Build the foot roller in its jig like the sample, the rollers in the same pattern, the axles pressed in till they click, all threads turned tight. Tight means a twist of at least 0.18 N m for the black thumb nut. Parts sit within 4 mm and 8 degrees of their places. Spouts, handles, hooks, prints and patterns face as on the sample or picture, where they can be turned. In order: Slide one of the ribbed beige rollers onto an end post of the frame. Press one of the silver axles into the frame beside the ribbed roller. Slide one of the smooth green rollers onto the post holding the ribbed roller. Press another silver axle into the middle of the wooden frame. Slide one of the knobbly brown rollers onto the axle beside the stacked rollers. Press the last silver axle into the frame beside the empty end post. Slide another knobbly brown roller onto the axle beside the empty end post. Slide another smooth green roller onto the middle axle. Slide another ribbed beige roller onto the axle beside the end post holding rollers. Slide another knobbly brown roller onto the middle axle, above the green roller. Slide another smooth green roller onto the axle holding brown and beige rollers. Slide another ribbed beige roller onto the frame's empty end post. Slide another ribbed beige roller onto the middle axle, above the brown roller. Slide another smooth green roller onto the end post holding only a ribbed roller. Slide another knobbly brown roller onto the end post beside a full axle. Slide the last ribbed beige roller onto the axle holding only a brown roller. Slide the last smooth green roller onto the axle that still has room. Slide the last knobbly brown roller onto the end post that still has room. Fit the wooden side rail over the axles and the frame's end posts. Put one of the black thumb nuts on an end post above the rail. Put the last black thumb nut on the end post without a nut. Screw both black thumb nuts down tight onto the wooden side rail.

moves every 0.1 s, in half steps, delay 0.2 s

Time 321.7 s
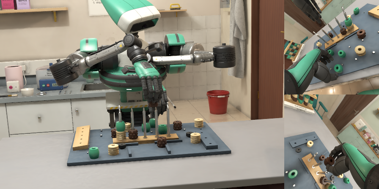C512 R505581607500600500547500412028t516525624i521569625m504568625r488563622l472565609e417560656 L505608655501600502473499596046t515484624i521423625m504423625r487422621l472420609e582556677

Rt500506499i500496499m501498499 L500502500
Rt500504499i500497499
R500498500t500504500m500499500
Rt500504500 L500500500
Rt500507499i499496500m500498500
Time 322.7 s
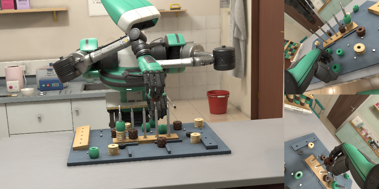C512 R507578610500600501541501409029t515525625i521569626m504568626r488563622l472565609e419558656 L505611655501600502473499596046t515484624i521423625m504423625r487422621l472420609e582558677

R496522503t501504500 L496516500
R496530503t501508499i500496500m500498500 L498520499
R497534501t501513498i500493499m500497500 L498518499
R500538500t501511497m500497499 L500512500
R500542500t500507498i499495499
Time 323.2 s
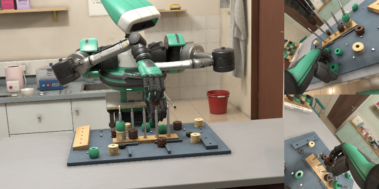C512 R506583610500600501541501409029t516525625i521569625m504568625r488563622l472565609e418561656 L505614655502600502473499596046t515484624i521423625m504423625r487422621l472420609e582560677

R500546500t500504499i499496499
R500560500t500503499m500498499
R500574500t500503500i500497499m500499500e490530506
R500580500e492530507
R500574500t500505499e494530508
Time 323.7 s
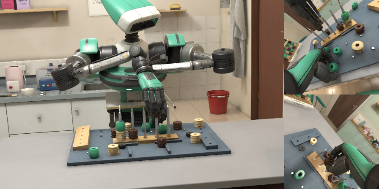C512 R506596610500600501541501409029t516524624i521569625m504568625r488563622l472565609e416567657 L505616655502600502473499596046t515484624i521423625m504423625r487422621l472420609e581560677

R500550500t500504499i500498500
R500528500
Rt500503500
R500502500
Rt500503500i500499500
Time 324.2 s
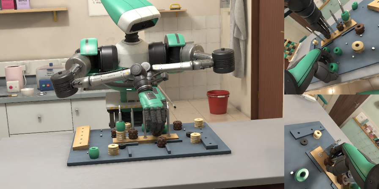C512 R506612610500600501541501409029t515524624i521569626m504568625r488563622l472565609e415574659 L505616654502600502473499596046t515484624i521423625m504423625r487422621l472420609e581560677

hold
Rt500502500 Lt500497500i500502500m500503500r500502500l500504500
R500500500t500501500i500499500m501500500 L500500500t500495500i500504500m500505500r500505500l500506500
R500502500t500499500i500500499m500501500r500501500l500501500 L500502500t500495500m500505500l500506500
Rt500499500i500501500m500502500r500502500l500502500 Lt500495500i500504500m500505500r500504500l500505500
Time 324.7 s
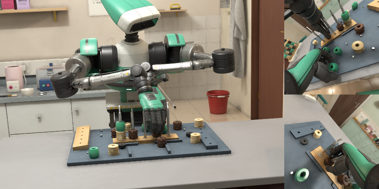C512 R506612610500600501541501409030t515523625i521569626m504568625r488563622l472565609e415574659 L505616654502600502473499596043t515482624i521424625m504424625r487424621l473422609e581560677

Rt500498500i500502500m499502500r500503500l500503500 Lt500496500i500504500m500504500r500504500
Rt500497500i500503500m500503500r500503500l500503500 Lt500501500r500504500l500502500
R500498500t500495500i500506500m500505500r500507500l500507500 Lt500499500i500499501m500501500r500505500l500503500
R500486500t500494500i500506500m500507500r500512500l500513500 Lt500492499i499501500m500502500l500503500
R497470501t500496499m500505500 L499498502t500489498i499504499m500503499r500500501l500500501
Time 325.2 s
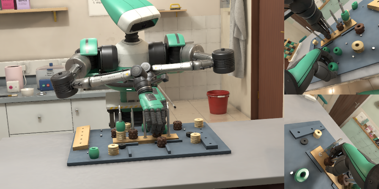C512 R506613610500600501541501409036t515520625i521572625m504571625r488567622l472568609e415574659 L505616654502600502473499596033t515478625i521430625m504431625r487431621l473429609e581561677

R494448503 Lt500492498i500504499r500502500l500502500
R488428505l500501500 L500498500t500493498i500504499m500505498r500503500l500504500
R477416508 L500498500t500492498i500505499m500506498
R467412512e478460499 Lt500489498i500506499
R448424517e458464507 Li500505499
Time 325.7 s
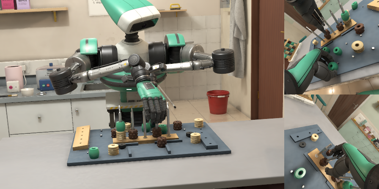C512 R504600611500600501541501409046t515516624i521577626m504577626r488578622l472580610e414570658 L505616654502600502473499596029t515475624i521430625m504431625r487435621l473433609e581561677

R430444521
R413466526 Lt500490498
R403480530t500501500 Lt500491498i500504499m500505499
R399496532 Lt500493498i500503499
R400510531 L500496500t500494499i500503500m500504499
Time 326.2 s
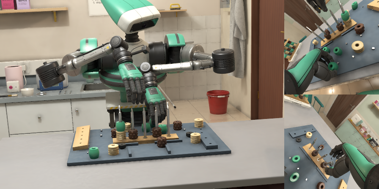C512 R486584616500600501541501409046t515516624i521577626m504577626r488578622l472580610e401564661 L505616654501600502473499596029t515475624i521431625m504431625r487436621l473434609e581560677

R403528530e414506568 L498488495500502500500i500502500
R408546528e416506578 L498476487500504500500
R413558528 L494460469500510500500t500494499
R415562527 L490446451500516500500t500495499m501503499e505466503
R416564526 L488436433500522500500e504464505
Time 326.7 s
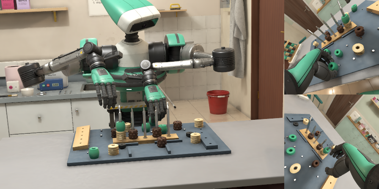C512 R460591624500600501541501409045t515517624i521577626m504577626r488578622l472580610e377566678 L504613652501600502475499597029t515475624i521431625m504431625r487436621l473434609e582559677

R417564524 L486432420500526500500e501470503
R427558522 L482434414500528500500i499501500e498474499
R438550519 L481436413499528502500t500496499e489478494
R457534513 L482434411499528502500e484480492
R473520508 L483434412500528500500e477482488
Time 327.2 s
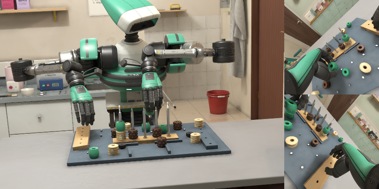C512 R438607630500600501541501409045t515517624i521577626m504577626r488578622l472580610e361563703 L500595632502600502498498600030t515475624i521430625m504431626r487436621l473434609e582551677

R486508504 L484440419499526502500t500494499i500502499m500504499e474484486
L486452433499522502500t500493499i500503499e475490487
R500500500 L490466451497516501500t501492499e479494489
L494478469498510499500t501491498i500504499m500505498e487490495
L498490487e493498496
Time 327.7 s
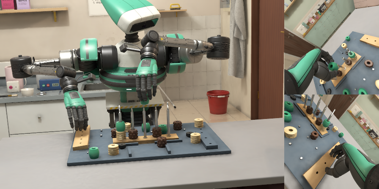C512 R433611632500600501541501409045t515517624i521577626m504577626r488578622l472580610e359560710 L497580611501600502521498598030t515475624i521431625m504431626r487436621l473434609e575546674

Lt500493499i500503500m500504499
L500500500499500502500
Lt500492499
Lt499494498
Lt499496499i500502499m500503499
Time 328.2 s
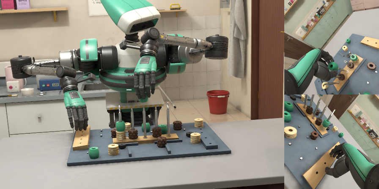C512 R433611632500600501541501409045t515517624i521577626m504577626r488578622l472580610e359561710 L496578608501600501525498597029t516475625i521430625m504431626r487436621l473434609e573546673

Lt499497499i500501499
hold
Lt500494499i500502500m501504499
L501504503t500490498i500504500
L500510504t500488497i500505499m500505498
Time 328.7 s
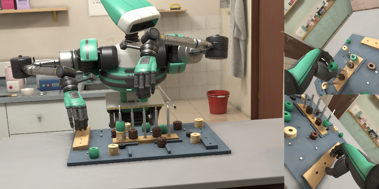C512 R433611632500600501541501409045t515517624i521577626m504577626r488578622l472580610e359561710 L496578608501600501525498597030t515476624i521430625m504431626r487436621l473434609e574546673

L498522504t500490498
L498530504t500493498i500503499m500504498
L498534504t500494499m501505499
L500536500
L502542501t501490498i499504499e504512502
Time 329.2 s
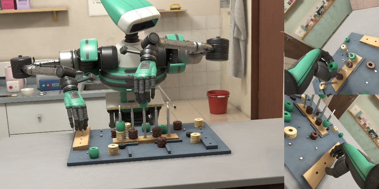C512 R433611632500600501541501409045t515517624i521577626m504577626r488578622l472580610e359561710 L496583609501600501525499597029t515475624i521431625m504431625r487436621l473434609e574548673

L502546501m500505498
L502560501t501491498
L502576501t500492498
L502578501i500503500
L502572501e502528501
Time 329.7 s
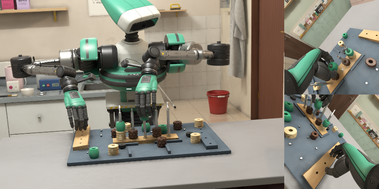C512 R433611632500600501541501409045t515517624i521577626m504577626r488578622l472580610e359560710 L496598609501600501524498597029t515475624i521431625m504431625r487436621l473434609e575553673

L499550502t500491498i500504499e500516500
L499528502
L499512502t500492498i500504499
hold
Lt500490498i500505499
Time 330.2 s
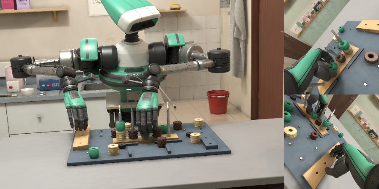C512 R433611632500600501541501409045t515517624i521577626m504577626r488578622l472580610e359560710 L496612609501600501525498597029t515475624i521430625m504431625r487436621l473434609e576560673

Lt500489497m500506498
Lt500491498i500504499m500504498
R500500500 L502500501t500497500i500501500m500502500
R500502500 Lt500501500i500499500m500499500r500499500l500499500
L500502500t500502500i500499500m500499500r500498500l500498500
R504500502 L500500500t500502500i500498500m500498500r500497500l500497500
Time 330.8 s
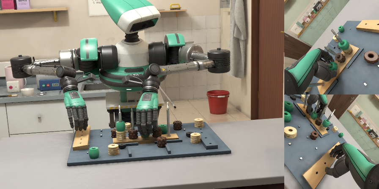C512 R433612631500600501541501409045t515517624i521577626m504577626r488578622l472580610e359560710 L496612609501600501525498597030t515475624i521430625m504431626r487436621l473434609e576560673

R512498504 L500488500t500502500i500498500m500498500r500497500l500497500
R525496509 L500470500t500506500i500494500m500494500r500493500l500493500
R547496514 L503446499500502500500t500506500m500494500r500489500l500489500
R568498521499500502500 L504426497500504500500t500505500i500497500
R588498526 L506412492500506500500l500495500e502460501
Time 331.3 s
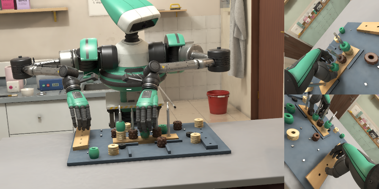C512 R437611633500600501541501409045t515517624i521577626m504577626r488578622l472580610e359561709 L496608609501600501525498597040t515480624i521425625m504426625r487429622l473428609e576559673

R599498528 L511410488500512500500e501460503
R602498529 L518426478500520500500
R602496529 L523448469502526501500
R591500526e564532423 L530480464502532501500
R575500522 L533506459500536500500
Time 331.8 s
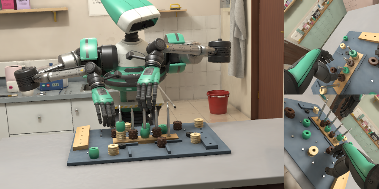C512 R462611640499600501541501409045t515517624i521577626m504577626r488578622l472580610e369571691 L499587605501600501537498593046t515483624i521423625m504423626r487422622l472420609e577550674

R551502516 L533536459500536500500
R529500509 L530556461499534502500
R512502504 L523572469499526502500e498536499
L518580478500520500500e496534500
L511574488500512500500e497532501
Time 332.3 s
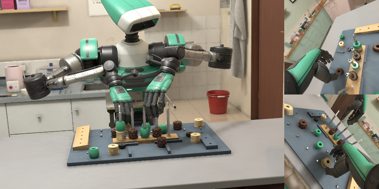C512 R477611645499600501541501409045t515517624i521577626m504577626r488578622l472580610e382578676 L508594594501600502564498577046t515483624i521423625m504423626r487422622l472420609e577556674

L506562494500506500500
L502542496
L501522498
hold
L501502503
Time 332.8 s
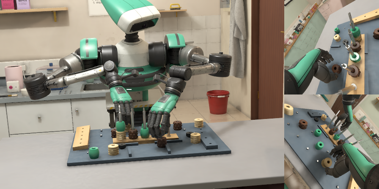C512 R477611645499600501541501409045t515517624i521577626m504577626r488578622l472580610e382578676 L510611592501600502570498572046t515483624i521423625m504423626r487422622l472420609e576564674

hold
L500500500
hold
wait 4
L500498500
hold
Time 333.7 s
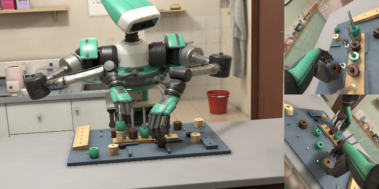C512 R477611645499600501541501409045t515517624i521577626m504577626r488578622l472580610e382578676 L510611592501600502570498572046t515483624i521423625m504423626r487422622l472420609e576565674

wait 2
R502504501
R502510501
R502516501
R502520501
R502518501
R500510500
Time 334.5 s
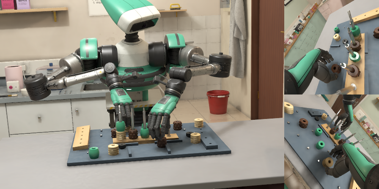C512 R477614645499600501541501409045t515517624i521577626m504577626r488578622l472580610e382578677 L510611592501600502570498572046t515483624i521423625m504423626r487422622l472420609e576565674

R500504500
hold
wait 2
Rt500505500i500495500m500495500r500495500l500496500
R500500500l500491500
Ri500495500m500494500r500495500l500496500
